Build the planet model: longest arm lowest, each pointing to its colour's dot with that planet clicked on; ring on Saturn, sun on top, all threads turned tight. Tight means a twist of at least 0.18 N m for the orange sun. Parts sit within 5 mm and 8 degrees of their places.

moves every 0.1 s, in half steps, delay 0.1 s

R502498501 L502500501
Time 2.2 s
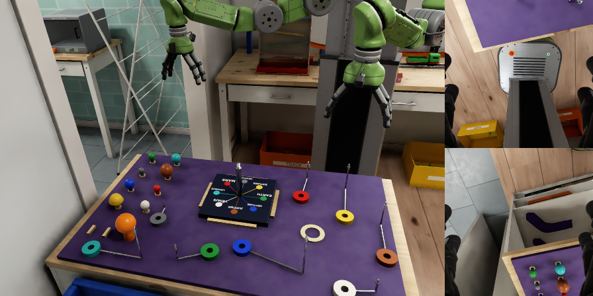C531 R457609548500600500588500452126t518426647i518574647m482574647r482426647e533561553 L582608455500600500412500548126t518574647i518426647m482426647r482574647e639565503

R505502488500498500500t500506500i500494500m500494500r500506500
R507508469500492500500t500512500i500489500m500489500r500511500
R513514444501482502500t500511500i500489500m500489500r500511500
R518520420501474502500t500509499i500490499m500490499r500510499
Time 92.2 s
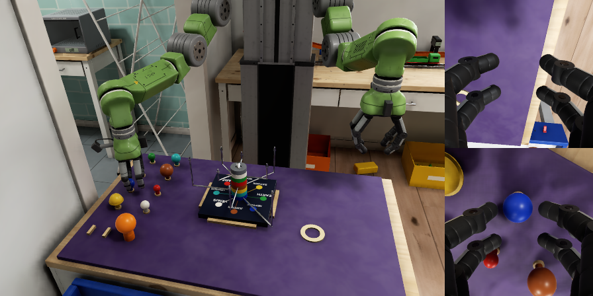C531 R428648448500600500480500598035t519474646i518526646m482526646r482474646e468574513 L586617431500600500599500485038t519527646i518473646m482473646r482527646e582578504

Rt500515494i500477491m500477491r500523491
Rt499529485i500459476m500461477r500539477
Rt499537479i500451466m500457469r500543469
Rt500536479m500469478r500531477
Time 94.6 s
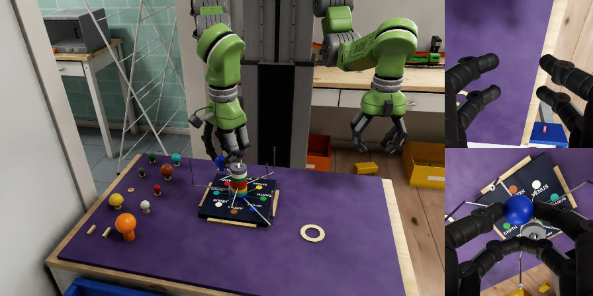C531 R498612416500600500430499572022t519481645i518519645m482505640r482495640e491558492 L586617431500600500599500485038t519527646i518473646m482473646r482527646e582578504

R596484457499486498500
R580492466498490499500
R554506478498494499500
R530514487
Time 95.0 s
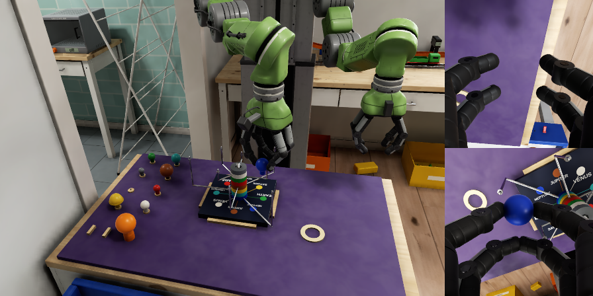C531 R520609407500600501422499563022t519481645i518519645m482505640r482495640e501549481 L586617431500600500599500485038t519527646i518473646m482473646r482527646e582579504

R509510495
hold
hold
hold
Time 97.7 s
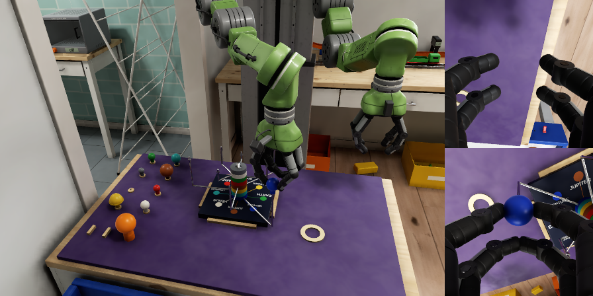C531 R523619404500600500422500562022t518481645i518519645m482505640r482495640e503552478 L586617431500600500599500485038t519527646i518473646m482473646r482527646e582579504

R502510499505500503500
R502510499
R500514500502500501500
R501518502502500501500
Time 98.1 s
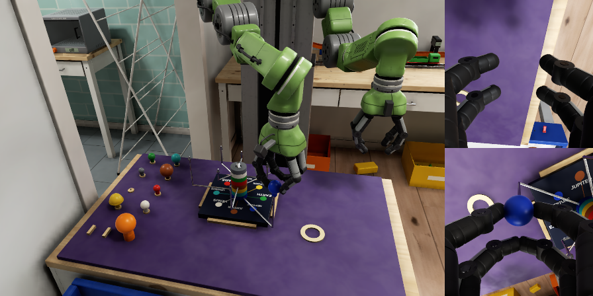C531 R524621403498600503422496562022t518481645i518520645m482505640r482495640e505549475 L586617431500600500599500485038t519527646i518473646m482473646r482527646e582579504

R499522504
R499524504
R497528505
hold
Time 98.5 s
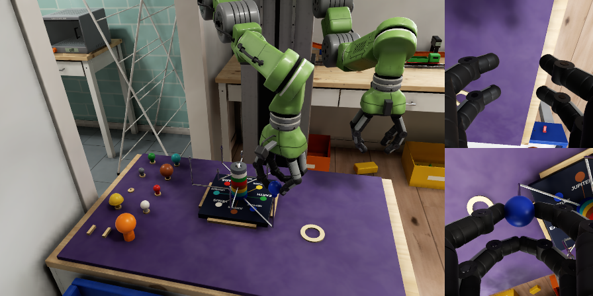C531 R524621402497600503422496563022t518482644i518520645m482505640r482495640e505548474 L586617431500600500599500485038t519527646i518473646m482473646r482527646e582579504

R498526507
hold
hold
R497512509503498495500t500519492i500470488m500482490r500518490
R495498512500498494500t501500500i500499501m500499500r500501500
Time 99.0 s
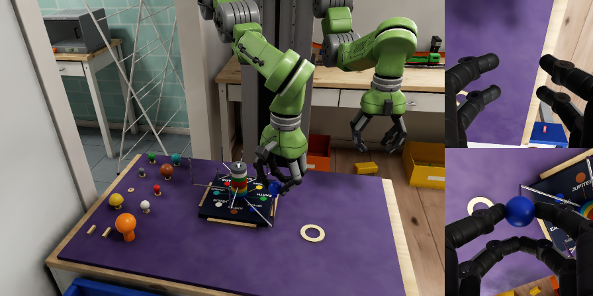C531 R524622402497600502422496563022t518482644i518520645m482505640r482495640e505548474 L586617431500600500599500485038t519527646i518473646m482473646r482527646e582579504

R493492512496500495500t500499500i500501500m500501500r500499500
R493490512494500495500i500501500
R495490512t500500499i500501499m500501499r500499499
Rt500499500i500502500m500502500r500499500
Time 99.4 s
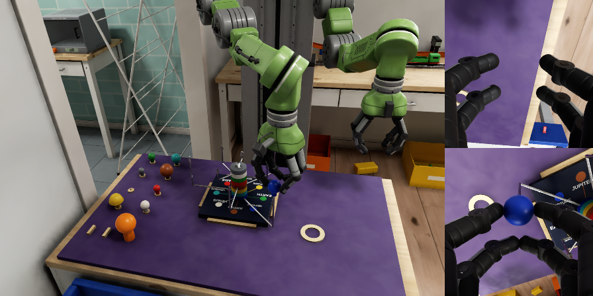C531 R524620403500600500422500562027t518479645i518522646m482507641r482493641e503553478 L586618430500600500599500485038t519527646i518473646m482473646r482527646e582579504

R499496504t500493501i500507501m500513503r500487503
Rt500491501m500516504r500483504
Rt500493501i500504501m500516504r500484504
Rt500498501m500510503r500490503
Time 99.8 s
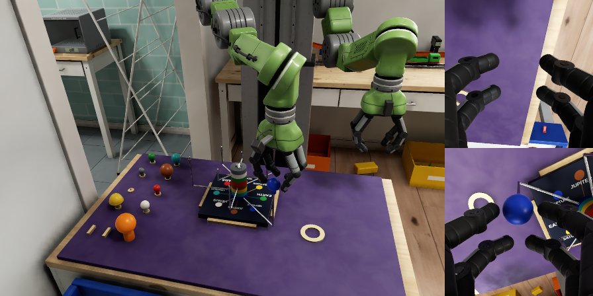C531 R524620404500600500422500562039t518472646i518527646m482517643r482483643e503553479 L586617431500600500599500485038t519527646i518473646m482473646r482527646e582579504

R499496502t500502501m500506502r500494502
R497486503t500502500e499486496 L499488504
R497472503e499470496 L499472504e499476498
R499462502m500501500r500499500e501458496 L499460502e501464496
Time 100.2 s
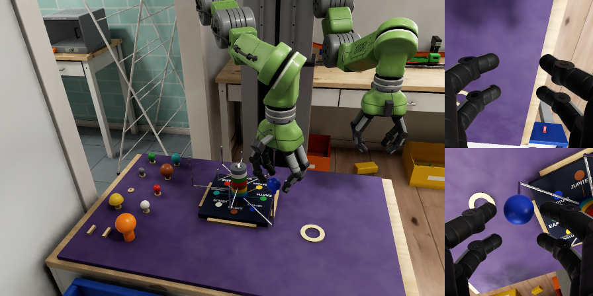C531 R523619404500600500422500562041t518471647i518529647m482527646r482473647e503552479 L586616431500600500599500485038t519527646i518473646m482473646r482527646e582578504

R499464504e501462498 L499462502e501464496
R499474504e501474498 L499474502e499478498
Le499494496
hold
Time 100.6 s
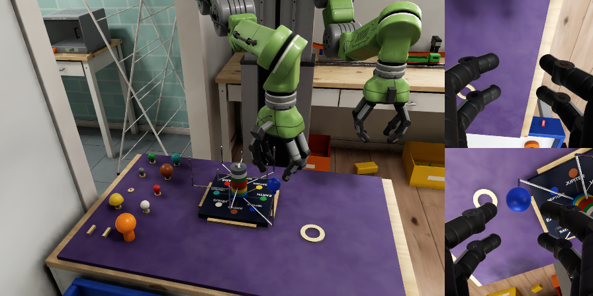C531 R523612404500600500422500562041t518472646i518529647m482528647r482472647e503545479 L586609431500600500599500485038t519527646i518473646m482473646r482527646e582571504

hold
hold
hold
R499478502
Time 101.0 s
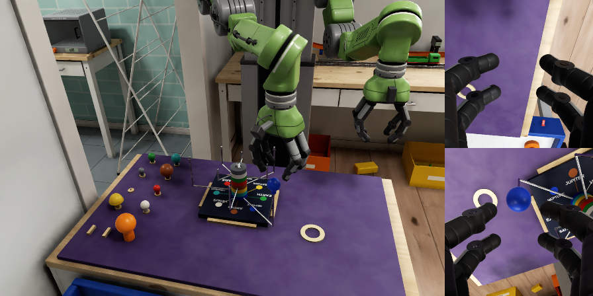C531 R523612404500600500422500562041t518472646i518529647m482528647r482472647e503545479 L586609431500600500599500485038t519527646i518473646m482473646r482527646e582571504

R494460508500504500500
R473464527500518500500
R449480553500536500500
R431498569500554500500
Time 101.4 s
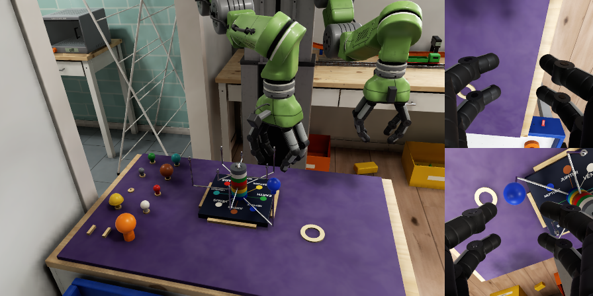C531 R521606406500600500425500567041t518472646i518529647m482528646r482472647e501545482 L586609431500600500599500485038t519527646i518473646m482473646r482527646e582571504

R423514577502566499500
R421522578502574499500
R426524574502578501500
R431526569502580501500
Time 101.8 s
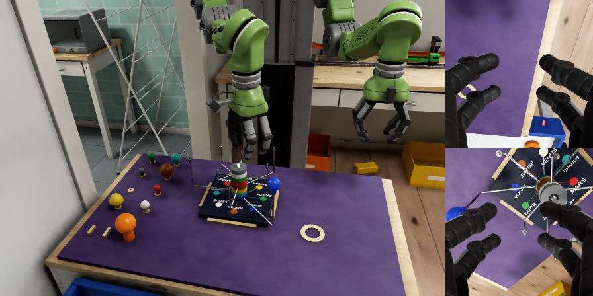C531 R506607421501600499463501593041t518472646i518529647m482528646r482472647e493555498 L586609431500600500599500485038t519527646i518473646m482473646r482527646e582571504

R434526566502580501500
R436524565502580501500
R437522563502580499500
R435524563502580499500
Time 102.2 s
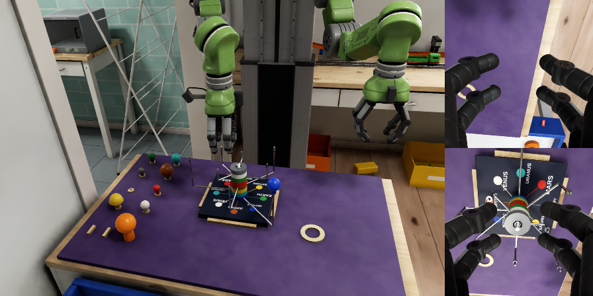C531 R492613436500600499522501598041t518472646i518529647m482528646r482472647e487563512 L586609431500600500599500485038t519527646i518473646m482473646r482527646e582571504

R436524565502580501500
R436522565502578501500
R436524565501578502500
R435526568500578500500
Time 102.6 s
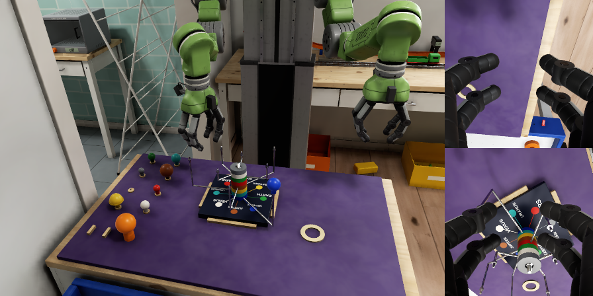C531 R478618449500600500573500568041t518472646i518529647m482528646r482472647e484569525 L586609431500600500599500485038t519527646i518473646m482473646r482527646e582571504

R431528571500578500500
R428532572502574501500
R431540569502568501500
R442548557501554502500
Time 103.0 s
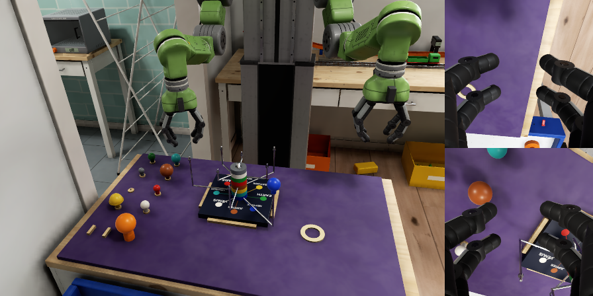C531 R463624464501600499599500516041t518472646i518529647m482528646r482472647e484574537 L586609431500600500599500485038t519527646i518473646m482473646r482527646e582571504

R457552544501538502500
R476546526501520502500
R491534511500508500500
R497518505
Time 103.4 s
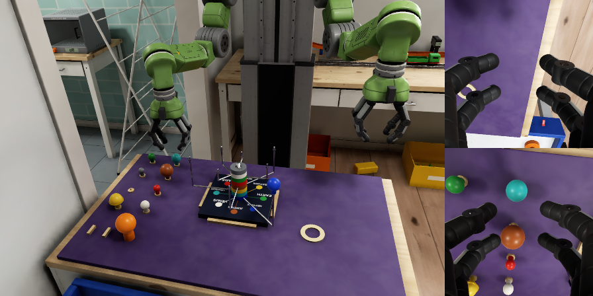C531 R453634473500600500599500485041t518472646i518529647m482528646r482472647e486578543 L586609431500600500599500485038t519527646i518473646m482473646r482527646e582571504

hold
hold
hold
hold
hold
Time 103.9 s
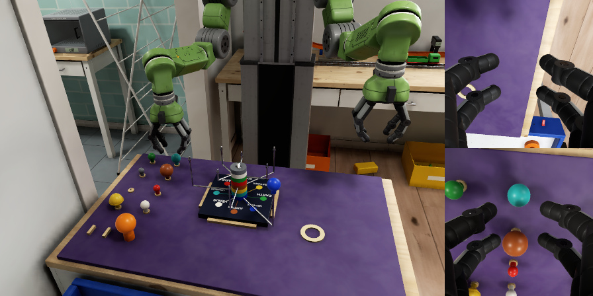C531 R453637474500600500599500485041t518472646i518529647m482528646r482472647e486578543 L586609431500600500599500485038t519527646i518473646m482473646r482527646e582571504

hold
R500500500
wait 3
R500526500
R502550499
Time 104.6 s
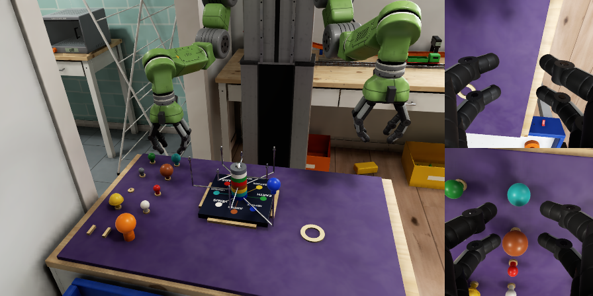C531 R453637474500600500599500485041t518472646i518529647m482528646r482472647e486578543 L586609431500600500599500485038t519527646i518473646m482473646r482527646e582571504

R501552502501500502500
R501540502t500502500i500497500m500497500r500503500
R501526502t500508500i500491500m500492500r500508500
R501512502t500509500m500492500r500508500
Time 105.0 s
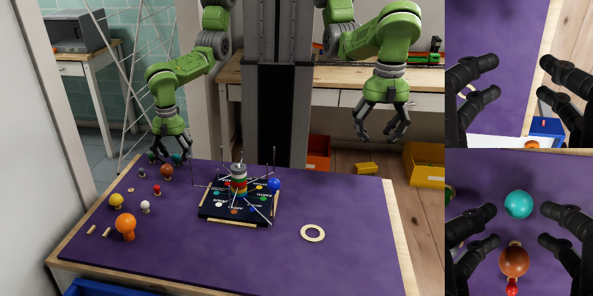C531 R453647473500600500599500485040t518472646i518528647m482528646r482472647e486580543 L586609431500600500599500485038t519527646i518473646m482473646r482527646e582571504

R501504502t500510498i500485496m500485496r500515496
Rt500522490i500467484m500467484r500533484
Rt500534480i500453468m500456470r500544470
Rt500536479i500451466m500465474r500535474
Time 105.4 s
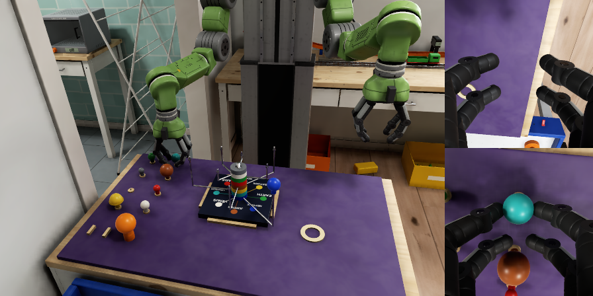C531 R453649473500600500599500485024t518480646i518520646m482508642r482492642e486581543 L586609431500600500599500485038t519527646i518473646m482473646r482527646e582571504

Rt500536479i500450466m500468477r500532477
Rt500535480m500468478r500532478
R501496502
R501480502t500536479i500450465m500467476r500533476
R502458499
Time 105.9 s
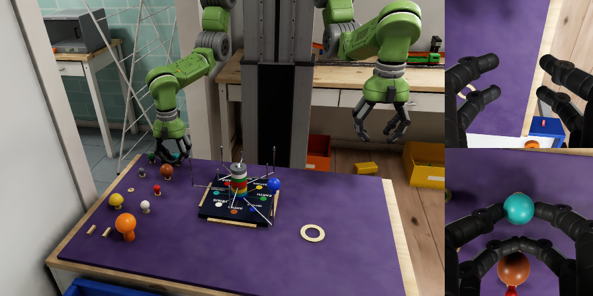C531 R453649473500600500599500485023t518481645i518520645m482505640r482495640e486581543 L586609431500600500599500485038t519527646i518473646m482473646r482527646e582571504

R507432483
R516414462
R528410433
R536418412
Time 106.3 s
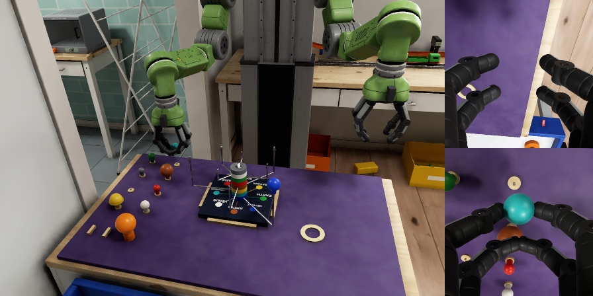C531 R454635469499600500599501485022t518481645i518520645m482504640r482495641e485578540 L586609431500600500599500485038t519527646i518473646m482473646r482527646e582571504

R541428400
R544434397
R540442404
R535450421e496460424 Le500502500
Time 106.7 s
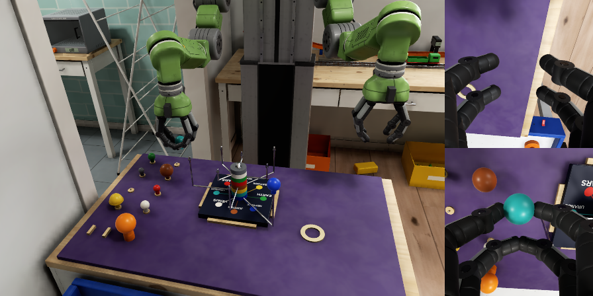C531 R463619448499600500599501485022t518481645i518520645m482504640r482495641e481573521 L586609431500600500599500485038t519527646i518473646m482473646r482527646e582571504

R527462442
R516474464
R508486485
hold
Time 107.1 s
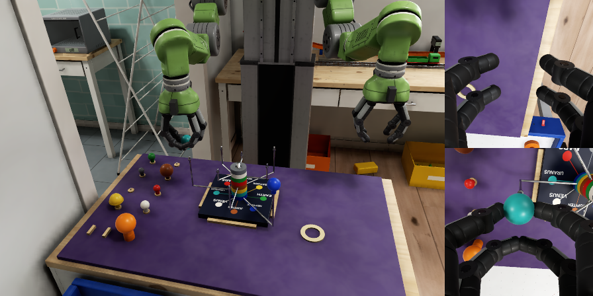C531 R469611434499600501599501485022t518481645i518520645m482504640r482495641e481566508 L586609431500600500599500485038t519527646i518473646m482473646r482527646e582572504

hold
hold
R499500502
hold
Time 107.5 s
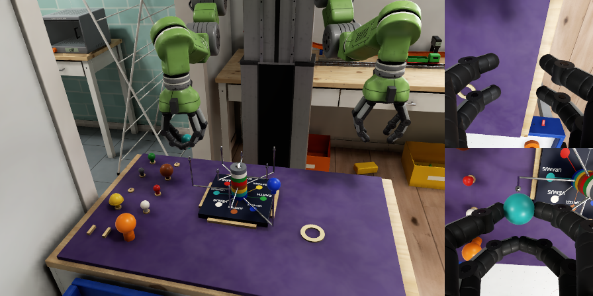C531 R469611434500600500599500485022t518481645i518520645m482504640r482495641e481566508 L586609431500600500599500485038t519527646i518473646m482473646r482527646e582572504

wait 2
R500514506
R498528509
R498530509
R499522504
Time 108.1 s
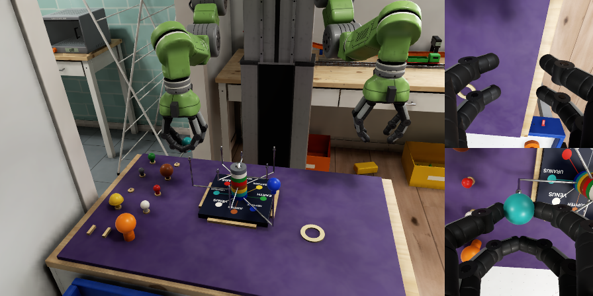C531 R469614434500600500599500485022t518481645i518520645m482504640r482495641e481568509 L586609431500600500599500485038t519527646i518473646m482473646r482527646e582572504

R501516502
R501512502
R501508502
R501506502
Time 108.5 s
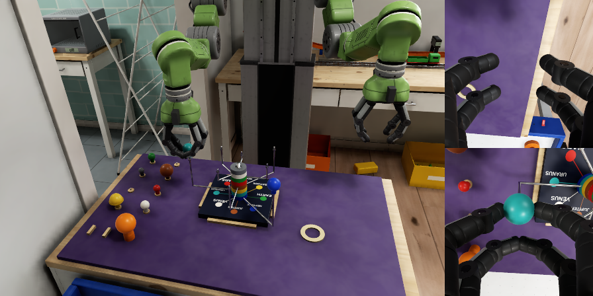C531 R469618435500600500599500485022t518481645i518520645m482504640r482495641e481569510 L586609431500600500599500485038t519527646i518473646m482473646r482527646e582572504

R501504502
hold
hold
hold
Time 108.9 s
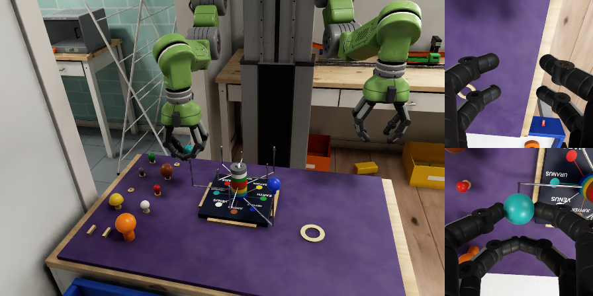C531 R469619435500600500599500485022t518481645i518520645m482504640r482495641e481570510 L586609431500600500599500485038t519527646i518473646m482473646r482527646e582572504

R493506504498500494500
R488512508497500489500
R488516508496500487500
R488518508497500489500
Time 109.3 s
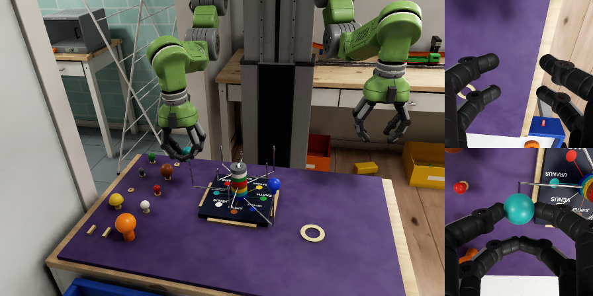C531 R468621435504600499599496485022t518481645i518520645m482504640r482495641e480570511 L586609431500600500599500485038t519527646i518473646m482473646r482527646e582572504

R487518506497500489500
R489520505497500489500
R495520504
R499520502
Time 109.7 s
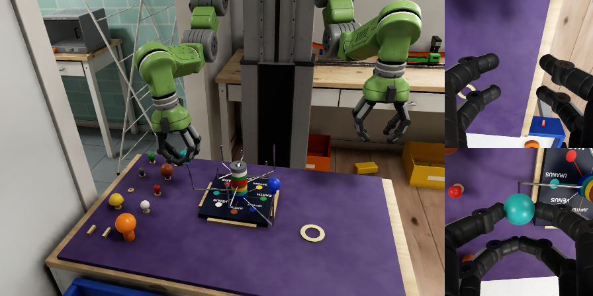C531 R466624436513599496598486485022t519482645i518520645m482504640r482495641e478572512 L586609431500600500599500485038t519527646i518473646m482473646r482527646e582572504

R501520504
R503522503
hold
hold
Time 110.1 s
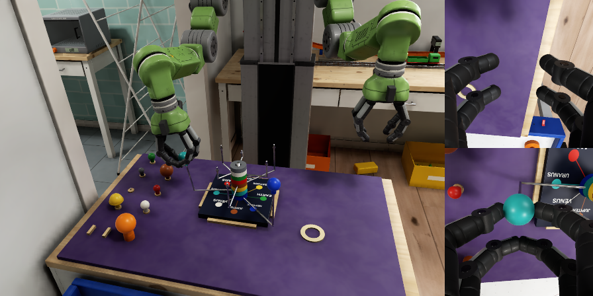C531 R465625436513599496598486485022t519481645i518520645m482504640r482495641e477572511 L586609431500600500599500485038t519527646i518473646m482473646r482527646e582572504

hold
R511496503502500508500t500520491i500471487m500481489r500519489
R519478501505500515500t500501500i500499500m500499500r500501500
R522470498503500518500t500499500i500501500m500501500r500499500
R522474498503500516500i500501500
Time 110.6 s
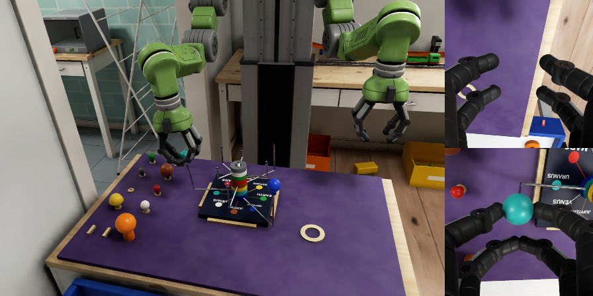C531 R467623436508600498599492485024t519479645i518520645m482505641r482494641e479571511 L586609431500600500599500485038t519527646i518473646m482473646r482527646e582572504

R515484500502500512500t500499499i500501500m500501499r500499499
Rt500498500i500501500m500501500r500499500
R499498502500500500500t500492500i500507500m500514503r500486503
Rt500492501i500507501m500517504r500483504
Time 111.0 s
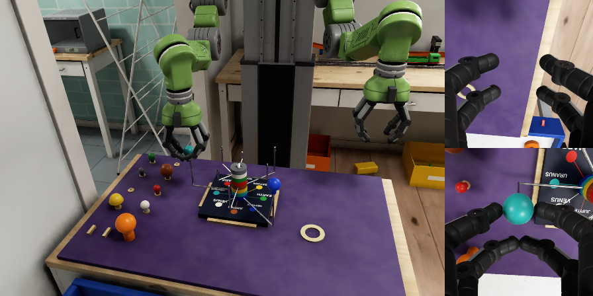C531 R470620435500600500599500485029t519477645i518523646m482507641r482492641e481570510 L586609431500600500599500485038t519527646i518473646m482473646r482527646e582572504

Rt500495501m500516504r500484504
R501498502t500500501i500501501m500510503r500490503
R501494502
R501478502m500503501
